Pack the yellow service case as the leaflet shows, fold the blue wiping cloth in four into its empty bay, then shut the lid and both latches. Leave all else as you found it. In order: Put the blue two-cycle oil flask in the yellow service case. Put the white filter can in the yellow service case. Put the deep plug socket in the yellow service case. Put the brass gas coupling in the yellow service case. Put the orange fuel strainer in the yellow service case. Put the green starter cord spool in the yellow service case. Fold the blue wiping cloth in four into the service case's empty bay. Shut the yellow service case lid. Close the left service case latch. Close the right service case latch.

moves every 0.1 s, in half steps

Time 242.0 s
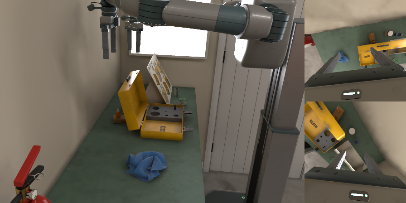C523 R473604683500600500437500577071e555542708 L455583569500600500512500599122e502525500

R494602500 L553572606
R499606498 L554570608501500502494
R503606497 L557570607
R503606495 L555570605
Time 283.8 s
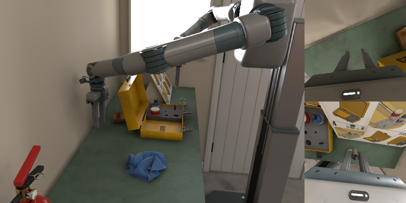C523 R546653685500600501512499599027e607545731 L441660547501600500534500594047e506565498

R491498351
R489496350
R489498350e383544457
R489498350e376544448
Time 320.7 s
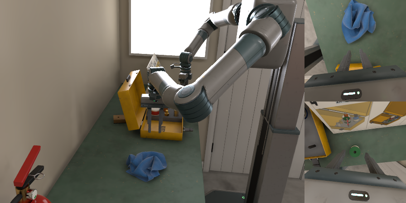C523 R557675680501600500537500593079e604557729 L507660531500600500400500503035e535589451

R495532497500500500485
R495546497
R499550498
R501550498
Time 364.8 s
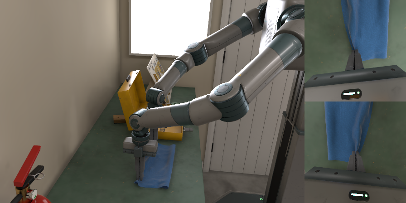C523 R506688541500600499402500519003e558582598 L492687482500600501598500481003e562585447

hold
R508486508 L508488500
R514468507e482478525 L515468502
R524450506e472466542 L525450508
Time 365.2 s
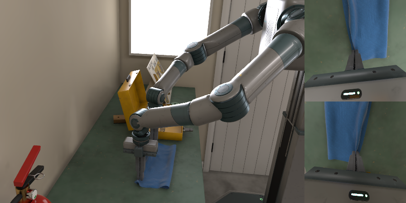C523 R507687542500600500402500519003e557581600 L493687481500600500598500481003e562584446

R535440507 L535438514
R551438512 L547438515
R561440513 L555440513
R568446514 L559446512
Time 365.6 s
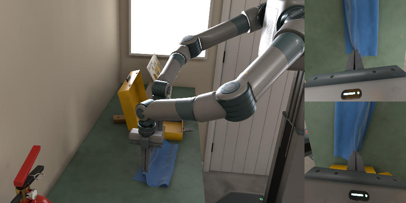C523 R513677543499600500402499519003e552574611 L499677483500600500598500481003e565580438

R565452512 L558452510
R546466511 L543466507
R527480508
hold
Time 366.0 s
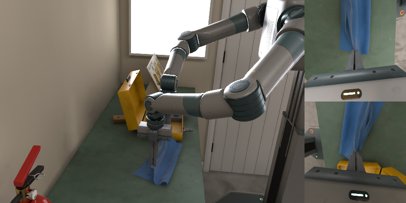C523 R521671544500600500402500519003e550571618 L506671484500600500598500481003e569577433

hold
hold
hold
hold
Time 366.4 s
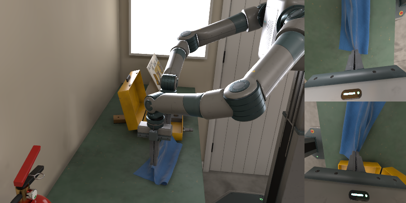C523 R521671544500600500402500519003e550571618 L506671484500600500598500481003e569577433

R502498501492502502500 L493514520500514500500
R502498501486504504500 L481532538500526500500e470516543
R502498501478504504500 L468550554500538500500
R503498503476504504500e503508553 L465554557499540502500
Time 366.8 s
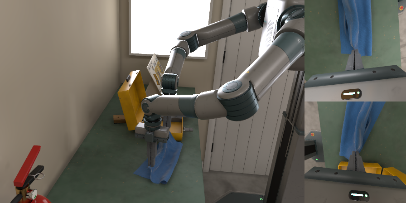C523 R521671544498600492402500521003e551572622 L503677490501600500594499467003e565579438

R501498504480502503500 L471554547499534502500
R502498501486502504500 L482550534499524502500
L492548518
L498544509
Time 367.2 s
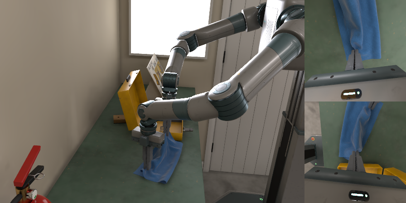C523 R521671544497599485402500522003e551572628 L499685495500600500589499455003e561584446

L501530504
R499500502 L501516502
R486514504 L495504495500494500500
R471528501 L490504486500488500500
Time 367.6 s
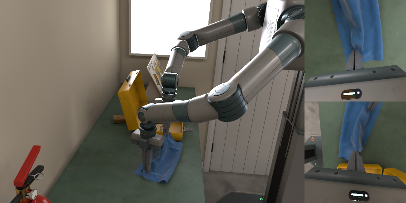C523 R520672544497599485402500522003e551573628 L499688495500600500590500456003e561585448

R457540501 L484504479500484500500
R450546498 L481504474500482500500
R447548495 L478504471500480500500
R448550491 L478504471500478500500
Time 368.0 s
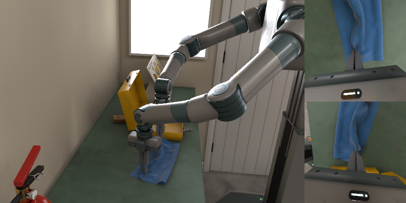C523 R512680544497599485402501522003e553577622 L495688491500600500594500465003e561585449

R449546486 L478504471498478501500
R453544487 L480504472498480501500
R466532490 L486504479498484501500
R480522495501500502510 L492504486
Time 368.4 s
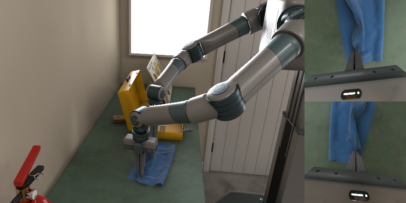C523 R505687542497599485402501522003e556582612 L492688487500600500597500475003e560585449

R489510499501500502504
R494504502498500501504
R493504504
R489504505500500500520
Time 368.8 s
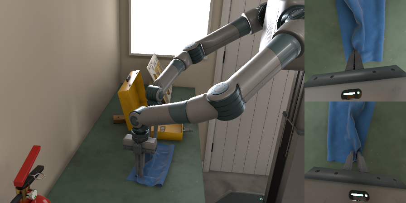C523 R504687541497599484402501522027e557583609 L492688487500600500597500476003e560585450

R486504508
R484504508501500502514
R484504508
R484504508 L504504499
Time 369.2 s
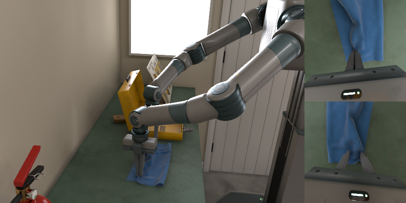C523 R501687542496599485402500522042e557583607 L492688487500600500597500476003e560585450

hold
R493504506
hold
hold
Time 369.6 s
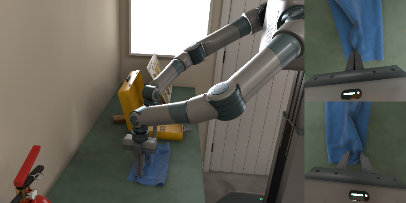C523 R499687542496599485402500522042e557583606 L492688487500600500597500476003e560585450

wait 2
R502502506
R502502508
R504500515
R506500523
R508500531
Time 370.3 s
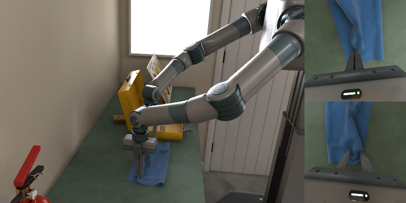C523 R499687543496599484402500522042e557583608 L492688487500600500597500476003e560585450

R509500533e493496529 L504504499500500500510
R508494531 L502504499500500500505
R509488527 L498504501500500500504
R508476516 L494504502
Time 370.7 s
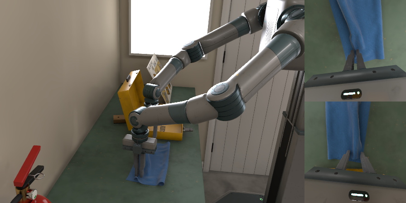C523 R500687548496599485402499522042e556582614 L491688487500600500597500476015e560585450

R507464511 L490504503500500500511
R505456505 L488504503
R505454503 L488504503500500500511
R506454500 L486504504
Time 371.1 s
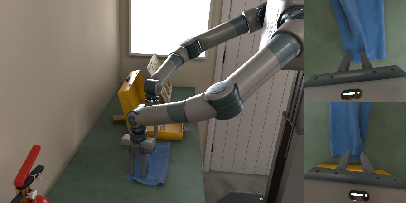C523 R501681549496599485402499522042e554579619 L489688487500600500597500476035e559585451

R506456500 L486504504
R506468500 L491504504
hold
hold
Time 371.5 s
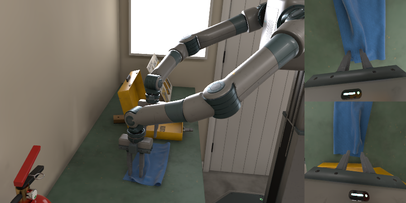C523 R502676549496599485402499522042e552576621 L487688487500600500597500476035e558585453

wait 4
R501498502
R499498502
hold
hold
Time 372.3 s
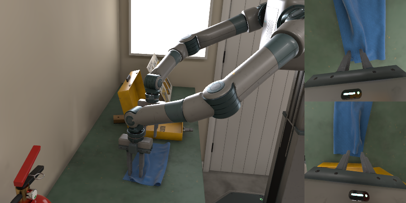C523 R501675549496599485402500522042e552575621 L487688487500600500597500476035e558585453

hold
R498520492506494498494
R496542485512486497500
R498556484
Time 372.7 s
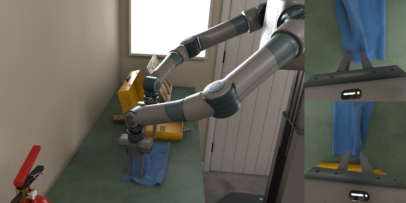C523 R500679547498599488402500518036e553577617 L487688487500600500597500476035e558585453

R499556490
R501542498502496501500
R501528502
R501514504
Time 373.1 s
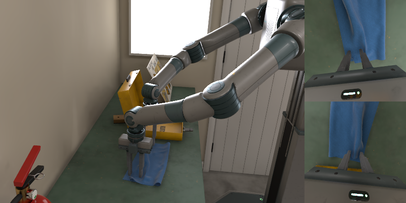C523 R500686546499599489401500515036e556582608 L487688487500600500597500476035e558585454

hold
hold
hold
R502498501500500500497
hold
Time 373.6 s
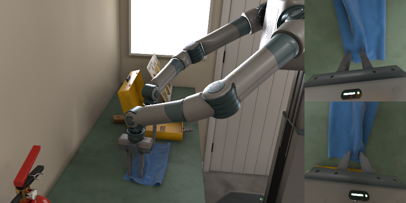C523 R500687546498599490401500515034e556582607 L487688487500600500597500476035e558585454

hold
hold
R502498501500500500490
R503498503
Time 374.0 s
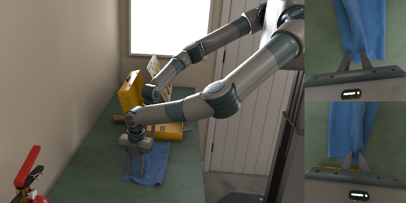C523 R500687546498599490401500515023e556582607 L487688487500600500597500476035e558585454

hold
hold
hold
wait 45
R502498501500500500490
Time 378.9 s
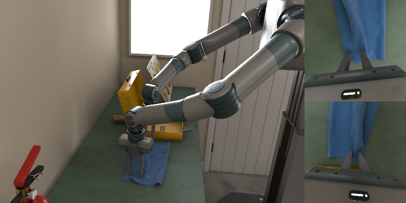C523 R500687547498599490401500515023e556582607 L487688487500600500597500476035e558585454

R502498501500500500490
R502498501500500500494
hold
hold
hold
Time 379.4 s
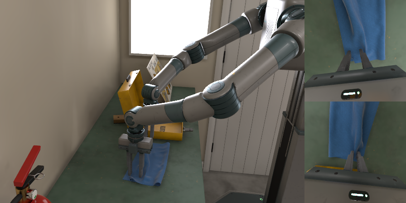C523 R500687547498599490401500515012e556582607 L487688487500600500597500476035e558585454

R503498503500500500507
hold
R503498503500500500495
R502496501501500502495
R502496501
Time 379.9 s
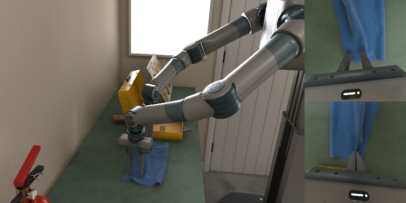C523 R500687547498599490401500515003e556582608 L487688487500600500597500476035e558585454

hold
hold
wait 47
R502490501
R502482499
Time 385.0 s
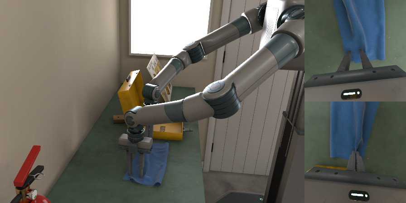C523 R501686547498599490401499515003e556582608 L487688487500600500597500476035e558585454

R501478498 L500504494
R500482494e495486489 L498504486
R500486492 L498504476
R499492488 L498504469
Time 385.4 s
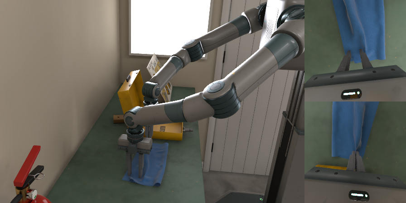C523 R500684546498599490401499515003e555580608 L487688486500600501597500476035e558585453

R500494485 L497504464
R501496487 L497502464498498501500
L499502473
hold
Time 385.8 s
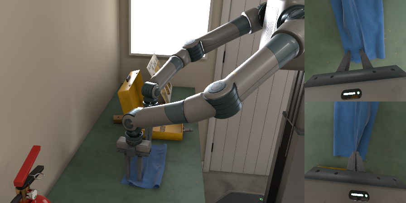C523 R500683543498599490401499515003e555579606 L486688481500600501597500476036e558585452

hold
hold
hold
hold
L503478495
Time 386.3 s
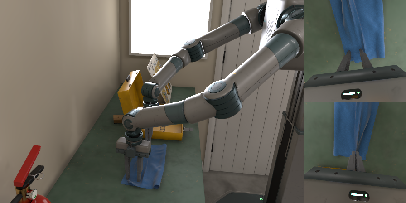C523 R500683543498599490401499515003e555579606 L486687481500600500597500476036e558585452

R501498504 L505456497
R499500511 L505446505500508500500
R498504517 L510448514500514500500
R501512518 L514460523500522500500
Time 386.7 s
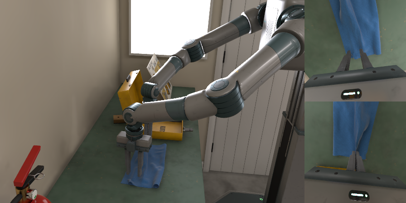C523 R499684545498599490401499515003e555579606 L486681481500600500596500472036e559582448

R502520516 L515466527500526500500
R504522509 L516470529500530500500
R503516503 L516472529500530500500
R502508501 L516472529500530500500
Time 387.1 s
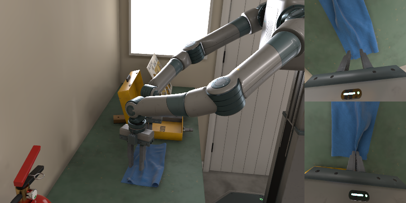C523 R499687546498599490401499515003e557582605 L488676486500600500590500457036e559579446

R501504502500502500504 L518472528500530500500
R497502503 L516472531499532498500
R493502504498500501512 L516474531499532498500
R491502504 L516474529500530500500
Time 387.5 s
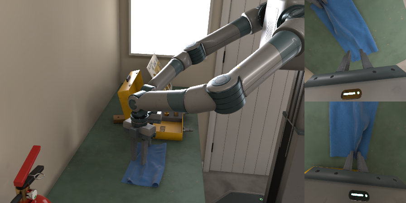C523 R498687546498599490401500515016e557582603 L491672490500600500581500442036e558578446

R491502504498500501510 L516472529500530500500
R491502506500500500500 L516472529500530500500
R493502506500500500509 L516474529500530500500
R493502506 L512482522
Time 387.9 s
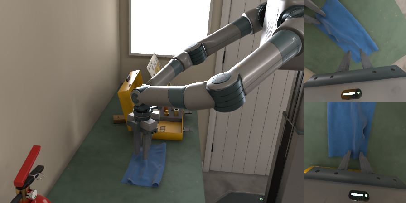C523 R496687546499599490401500515034e558582600 L493668495500600500570500428036e558576445

L507488513500512500500
R497500505
R499494504
R501472504 L502498501
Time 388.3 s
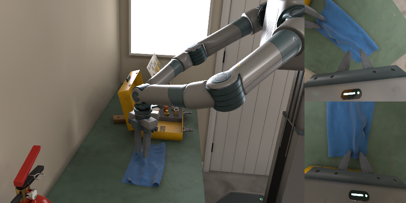C523 R495687547499599490401500515035e558582599 L493667495500600500568500427036e558575445

R503446503
R505420503
R507410502e467448550
R505430503e477458531
